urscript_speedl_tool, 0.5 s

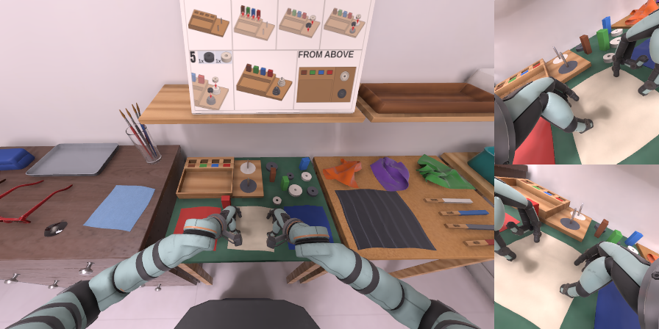R 74 552 218, -38 93 2, 6 0 100, 29, tips 12 11 105, 13 68 106, 5 36 62. L -28 554 224, 37 93 -2, -6 0 -100, 28, tips 13 -11 104, 13 -67 105, 5 -37 63. Base. Head 0 37. Camera 568, 0 75 67, 100 0 0

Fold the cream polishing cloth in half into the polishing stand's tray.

speedl(in_tool([-0.001, 0.000, 0.004, 0.00, 0.00, 0.00]), a=5) # right
rq_move(163) # right
set_thumb([0.000, 0.000, 0.000]) # right
set_index([0.000, 0.000, 0.000]) # right
set_middle([0.000, 0.000, 0.000]) # right
speedl(in_tool([-0.003, 0.001, 0.008, 0.00, 0.00, 0.00]), a=5) # left
rq_move(165) # left
set_thumb([0.000, 0.000, 0.000]) # left
set_index([0.000, 0.000, 0.000]) # left
set_middle([0.000, 0.000, 0.000]) # left
set_base([0.000, 0.000, 0.000])
set_head([0.00, 0.00])
